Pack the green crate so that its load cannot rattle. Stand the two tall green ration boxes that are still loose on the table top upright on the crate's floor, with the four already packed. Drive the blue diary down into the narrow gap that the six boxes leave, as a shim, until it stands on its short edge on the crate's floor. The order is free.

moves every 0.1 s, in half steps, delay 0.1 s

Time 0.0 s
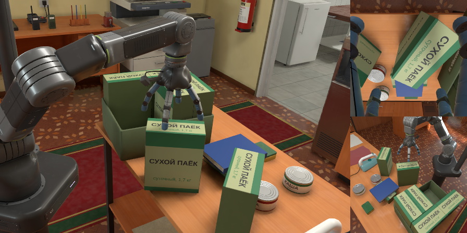C529 R507616469500600500522500598150t500414647i586500647m500586647r414500647e438569412

hold
R501502504500494500500
R502508509500484500500
R506514516500466500500
R507520523500452500500
R510526531500438500500
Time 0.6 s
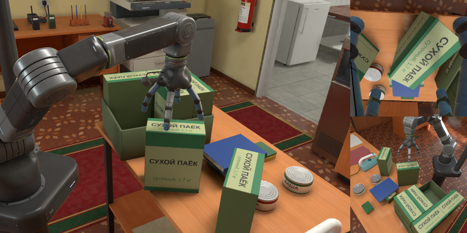C529 R508617471500600500511500599150t500414647i586500647m500586647r414500647e440571412

R511530535500430500500
R513532536500424500500e544536505
R513532536500422500500e544538505
R511530535500426500500e541536507
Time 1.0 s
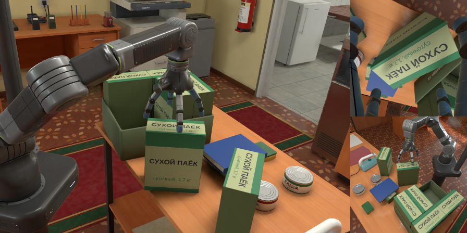C529 R509621476500600500476500597150t500414647i586500647m500586647r414500647e445574413

R510528533500432500500e535532510
R508522528500444500500
R505518522500456500500
R503512513500472500500
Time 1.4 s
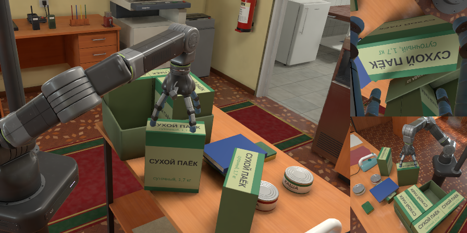C529 R511626482500600500437500578150t500414647i586500647m500586647r414500647e452581415

hold
R501502502502494499500
hold
hold
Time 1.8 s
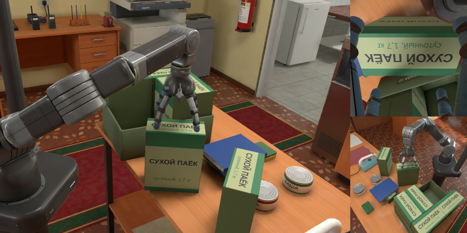C529 R512628483500600500430500571150t500414647i586500647m500586647r414500647e453582415

hold
R501522502
R500544503
R500564503
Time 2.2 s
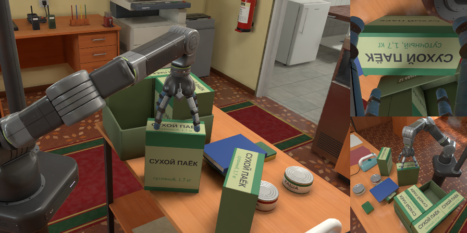C529 R512628483500600500430500571150t500414647i586500647m500586647r414500647e453582415

R500566503
R500564500
R500556500e511522488
R500538500
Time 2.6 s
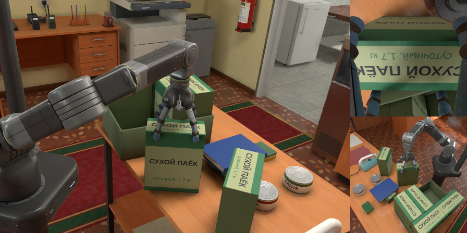C529 R512640484500600500430500571150t500414647i586500647m500586647r414500647e454585412

R500520500
hold
hold
hold
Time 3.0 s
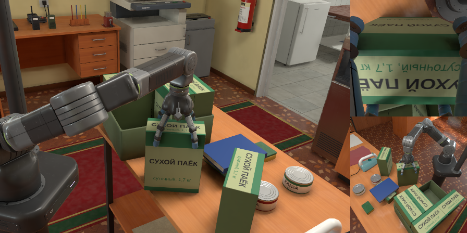C529 R512643484500600500430500571145t500419647i581500647m500581647r419500647e455586412

Rt500505500i495500500m500495500r505500500
hold
Rt500504500i496500500m500496500r504500500
Rt500503500i496500500m500496500r504500500
Rt500503500i496500500m500496500r504500500
Rt500503500i496500500m500496500r504500500
Rt500503500i496500500m500496500r504500500
Rt500503500i496500500m500496500r504500500
Ri496500500
Rt500497500i502500500m500500499r503500500
Rt500497500m500502500r504500500
Rt500507501i491500501m500492501r508500501
Rt500524502i467500501m500469501r527500501
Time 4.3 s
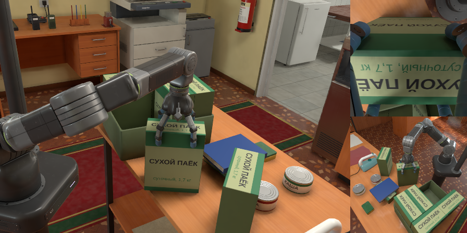C529 R512643484500600500430500571137t500421647i576500647m500575647r428500647e455586412

Rt500537500i449500496m500450496r546499496
R498488504500502500500t500537498i448503492m503447492r552497492
R493468511500506500500t500536498i455509493m509452492r549491492
R488438520500510500500i459515493m515457493r546484492
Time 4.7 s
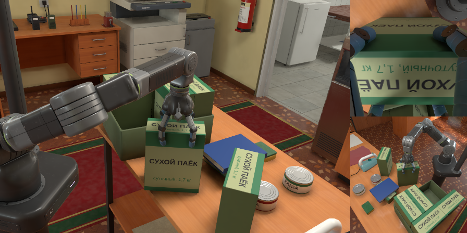C529 R512643484500600500431500572113t500432648i561490648m491561648r437510647e455586412

R487400527500516500500i459520493m516458493r544478492
R483374533502520499500t500531498i456511492m509456492r544488492
R482352534502524499500e482454550
R480350538502526499500
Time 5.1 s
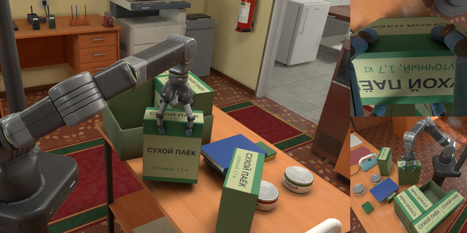C529 R510629488500600501438500578111t500433648i560489648m491561648r439513647e452579418

R477356544502528499500
R470374554502532499500i459514492m512458492r543483493
R464394568502538499500
R458420580503544497500t500531498i459515492r542482493
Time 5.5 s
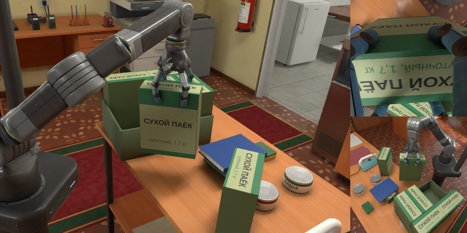C529 R506609494501600501450500586109t500434648i558487648m489559648r441515647e450574426

R454446587503546497500
R453470590503546497500i459516492m513458492r542480493
R452484591504546499500
R450490593504546499500
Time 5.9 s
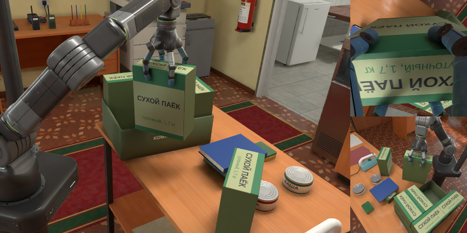C529 R498600510503600502477499597109t500434648i558487648m489559648r441515647e447569440

R450492593504546499500i459518492r542479493e494496555
R450492593503546497500
R452490591503546497500m514458491r542478492
R454490584503542497500
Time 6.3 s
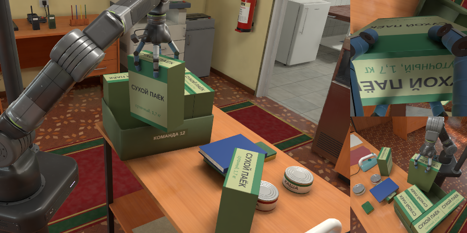C529 R491600524504600503500497600109t500434648i558487648m489559648r441515647e447568447

R460490571503534497500i459519491r542477492
R469492559502528499500e471486549
R475492551502524499500i459520491m515458491r542475492e448472550
R477490546502522499500e431464554
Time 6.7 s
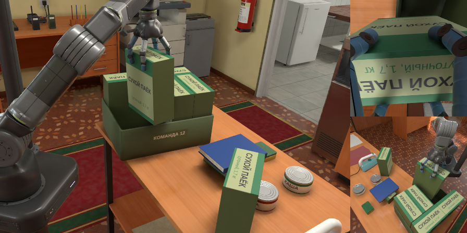C529 R484600538505600502524496597109t500434648i558487648m489559648r441514647e442567459

R479486539503520497500t500530498i458513492m511458492r543486493e428466551
R485486526503514497500e448478534
Re470488518
hold
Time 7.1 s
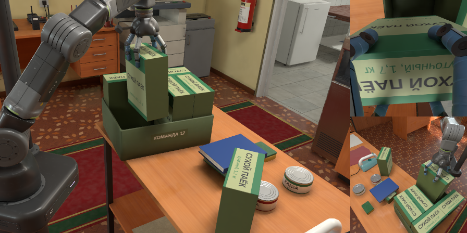C529 R481600544506600503534495594109t500434647i558487648m489559648r441516647e433562466

hold
Rr541483492
hold
R503496503501502502500
R508506512503506503500e499504514
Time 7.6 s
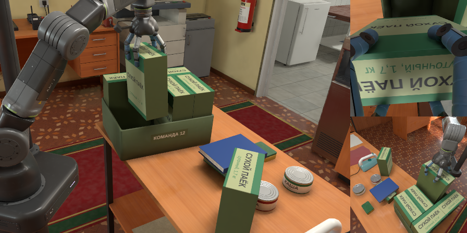C529 R481600544506600503535495594108t500434647i558487648m489559648r442516647e433562466

R514518520504508505500e498508523
R515526524505510506500e497508527
R514530520e498506520
R510534512t500530498i459515492r541482493e499502508
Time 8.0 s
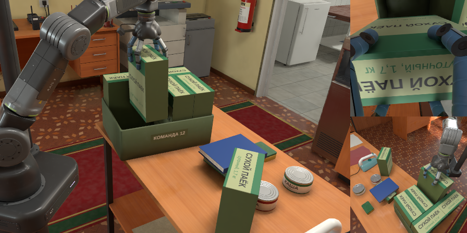C529 R483605548503600505539494592108t500434647i558487648m489559648r442516647e433563469

R505540503e496496495
R502548499502500499500
R500558497503500497500i459513492r541484493
R497568497503498495500
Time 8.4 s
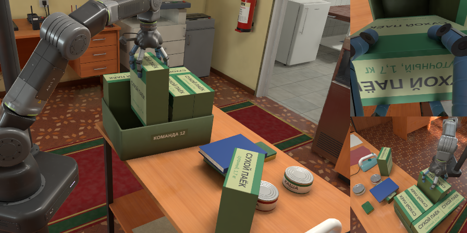C529 R484614549503600505540494592108t500434647i558487648m489559648r442516647e433564469

R497576497503498495500
R496580495502496493500
R497572497503498495500
R499558498503498495500e492494497
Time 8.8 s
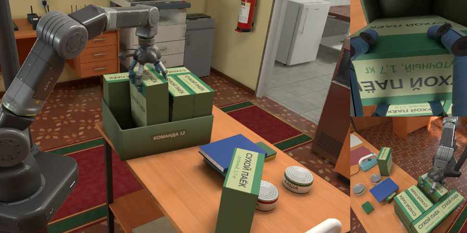C529 R483630548506600507538491592108t500434647i558486648m489558648r442516647e432562466

R502542499503500495500e490496501
R504532502502498493500e491496505
R504526502502500493500e493498504
R504520502e495498504
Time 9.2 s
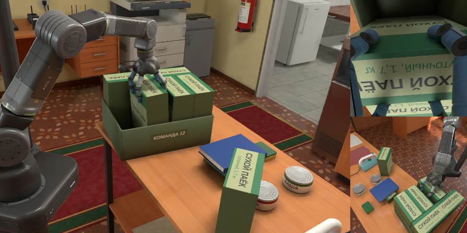C529 R484638549509599508537489592108t500434647i558486648m489558648r442516647e431561467

R502510499e496498501
R502502499e496498501
Re496498501
hold
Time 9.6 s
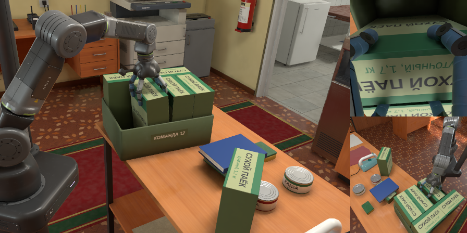C529 R485640548509599508538489592108t500434647i558486648m489558648r442516647e431562467

hold
R500490500500500500500
hold
hold
hold
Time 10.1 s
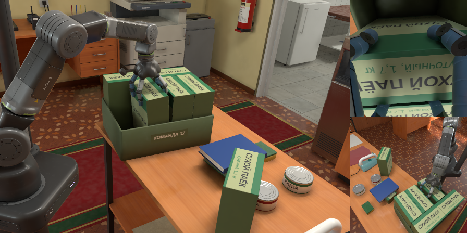C529 R485640549508599508538489592108t500434647i558486648m489558648r442516647e431562467

R500490500500500500500
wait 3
Rt500529499i459512492m509459492r541486493
R500500500t500514501i481504499m504480499r519496499
Rt500499500i500500501m500500501r500500501
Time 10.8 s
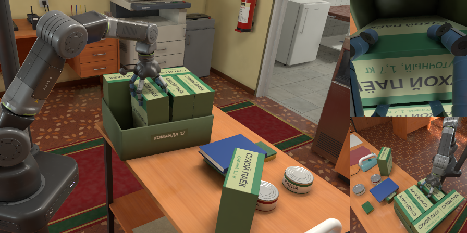C529 R485640549508599508538489592108t500434648i558485648m489558648r442517647e431562467

Ri501501500m500501500r499499500
Rt500498500i502501500m501502500r498498500
Rt500498500i502501500m501502500r498498500
Rt500497500i503501501m501503501r497498501
Rt500491499i513507500m504513500r489493501
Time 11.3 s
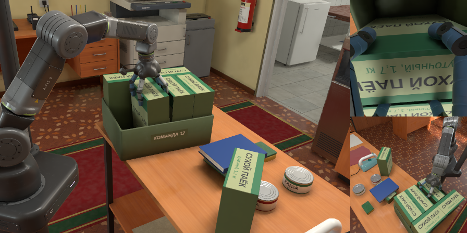C529 R485640549508599508538489592115t500431647i560485648m488562649r439518647e432562467

Rt500490499i516510499m508520498r481486500
Rt500493499i513510498m510516497r480485498
Ri507508498r482488496
Ri504505499m505506497r488487496
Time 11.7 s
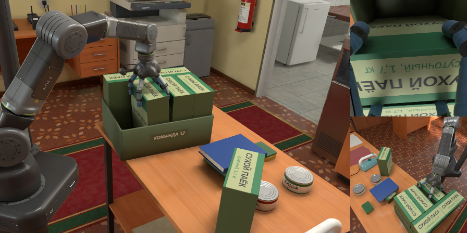C529 R485640549508599508538489592140t500421647i575496647m498578648r421506647e431562467

Rt500501500m503504498r492489497
Rm502504498r495490498
Rr500494499
Rr503496500
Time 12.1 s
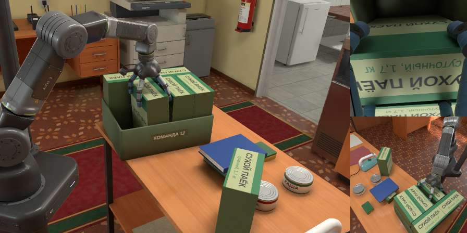C529 R485640549508599508537489592143t500422646i578499647m502581646r413494643e431562467

Rm499502500r506496501
Ri500501500r507497502
Rm498501500r507497502
Rr508501503
Rm497500500r508502503
R499496498r509500503
R497482500502500496500m497500500r509501503
R498464501m497500500r509501503
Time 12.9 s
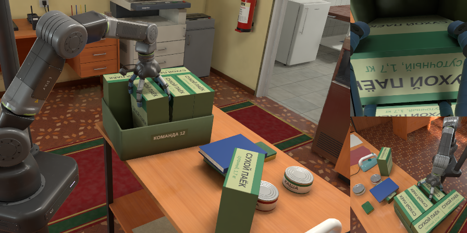C529 R485640548508599508537489592143t500422646i579500647m501581646r418496645e431562467

R500442503i499501500r507502503
R506432500499500498500t500499500i500501500m499501500r504501502
R514434488497488500500i501500500r503500501
R521446472494474500500t500497500i503500500m500502500r500499501
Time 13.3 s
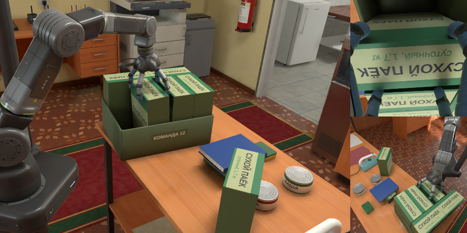C529 R485632549510599509536488592142t500422647i578500647m499580647r423500648e430561466

R533468446492452499500m501500500r496500499
R537486426492436499500t500497500i503500500m501501500r493501498
R541500412489424499500t500498500e520496446
R541504410487420500500t500498500i502500500m501502500r495500499e532502436
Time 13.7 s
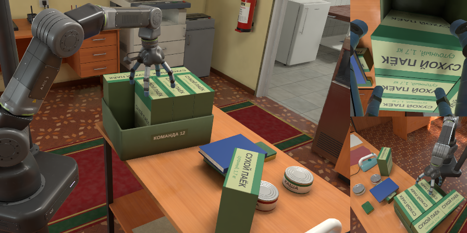C529 R489625541508599507515492599147t500419646i582500647m499582646r421500648e430560463

R544506407486418499500t500498500i502500500m500502500e544512431
R544504407487418500500t500498500r497500500e545516427
R543504408487418500500t500498500i502500500m500502500r498500500e546520424
R544502410490418501500t500498500e536518432
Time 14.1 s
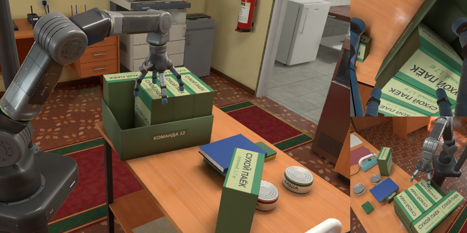C529 R496626526506600503468499595150t500416646i584500646m500584646r416500646e436561452

R544502410490418501500r499500500e525516439
R545502411491418502500
R544504413491416502500
R545504414493416504500
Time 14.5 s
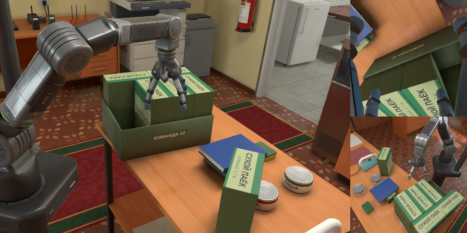C529 R504626509505600500424504565150t500414646i586500646m500586646r414500646e442564439

R545504414494416505500
R545504414494418505500
R545504414495418504500
R546502416494418502500
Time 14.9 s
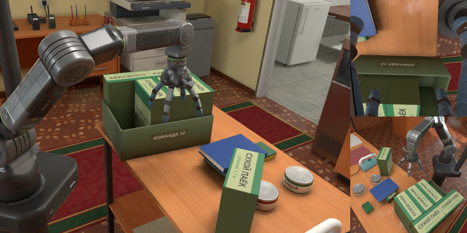C529 R512627494502600498403503522150t500414646i586500646m500586646r414500646e445567431

R549502416496418501500
R549502419497416503500
R552504419497416503500
R550504420497416503500
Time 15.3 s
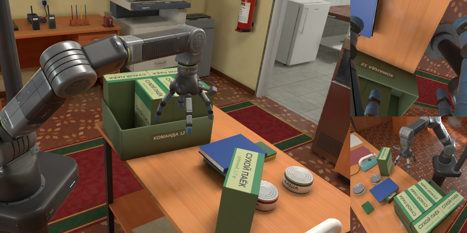C529 R519627482502600497402502481150t500414646i586500646m500586646r414500646e447571426

R552504419498418501500
R552504419498418501500
R554502419497418500500
R557502422496416501500
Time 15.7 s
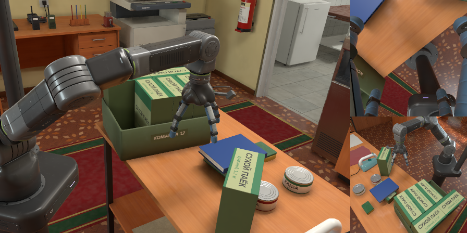C529 R528628467502600497426500433150t500414646i586500646m500586646r414500646e451578418

R560502422494416500500
R564502421495418497500
R567502422493418492500
R570502422493418492500
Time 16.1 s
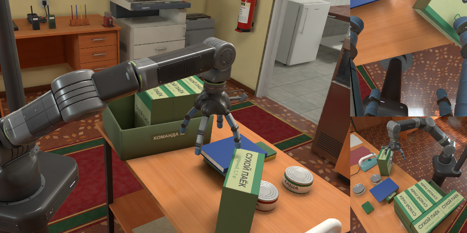C529 R537628455504600496460498408150t500414646i586500646m500586646r414500646e454582417

R573502422491416492500
R573502422491418492500
R568502426492422491500
R561502432493430492500
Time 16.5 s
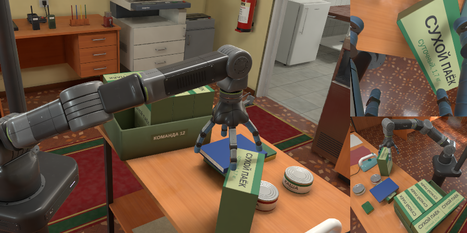C529 R549628442510599496507495400150t500414646i586500646m500586646r414500646e459588417

R549500447495444494500
R536500462496460495500
R520500477497476497500
hold
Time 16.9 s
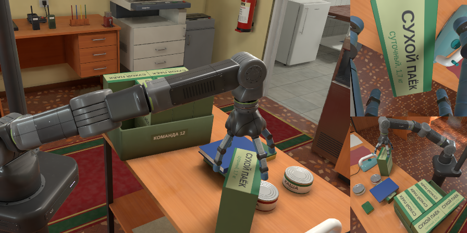C529 R559629432515599498542491410150t500414646i586500646m500586646r414500646e463594420

hold
hold
R501504502
R501520502500500503500
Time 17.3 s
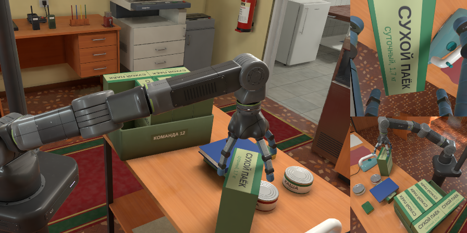C529 R559629431515599497545491411150t500414646i586500646m500586646r414500646e463594420

R501540504501500507500
R501556504501500510500
R500562503501500510500
R500558500501500510500
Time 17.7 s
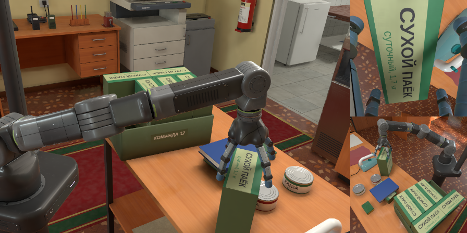C529 R559635431512599498545493411150t500414646i586500646m500586646r414500646e464596420

R500552500501500510500
R501534502
R500518500
R500506500
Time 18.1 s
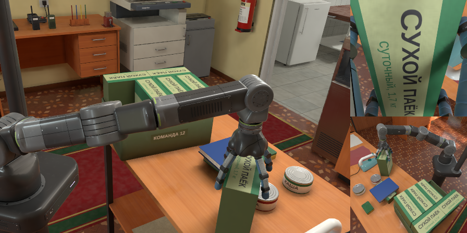C529 R559643431507600498546495411150t500414646i586500646m500586646r414500646e466600421

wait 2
Rt500504500i497500500m500496500r504500500
Rt500506500i494500500m500494500r506500500
hold
Rt500504500i495500500m500495500r505500500
